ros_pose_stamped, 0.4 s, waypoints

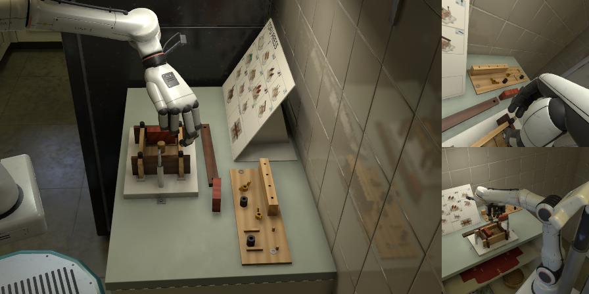R 574 -133 137, -1 -2 -100, 24 -97 2, 34, tips 22 39 176, 34 94 178, 9 94 178, -14 57 92, -30 55 84. Base. Camera 204 -1141 950, 34 70 -62, 91 -41 3
pose: {position: {x: 0.5736, y: -0.1328, z: 0.1372}, orientation: {x: 0.993, y: 0.119, z: -0.005, w: 0.010}}
gripper: {position: 0.0337}
thumb: {thumb_x: 0.0217, thumb_y: 0.0387, thumb_z: 0.1764}
index: {index_x: 0.0339, index_y: 0.0936, index_z: 0.1783}
middle: {middle_x: 0.0090, middle_y: 0.0938, middle_z: 0.1782}
ring: {ring_x: -0.0140, ring_y: 0.0567, ring_z: 0.0921}
little: {little_x: -0.0299, little_y: 0.0552, little_z: 0.0836}
base: {forward: 0.0000, left: 0.0000, turn_left: 0.000}

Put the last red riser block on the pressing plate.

pose: {position: {x: 0.5961, y: -0.2110, z: 0.1228}, orientation: {x: 0.937, y: 0.350, z: 0.003, w: 0.014}}
gripper: {position: 0.0334}
thumb: {thumb_x: 0.0215, thumb_y: 0.0391, thumb_z: 0.1763}
index: {index_x: 0.0339, index_y: 0.0928, index_z: 0.1783}
middle: {middle_x: 0.0090, middle_y: 0.0939, middle_z: 0.1775}
ring: {ring_x: -0.0140, ring_y: 0.0567, ring_z: 0.0941}
little: {little_x: -0.0299, little_y: 0.0552, little_z: 0.0846}
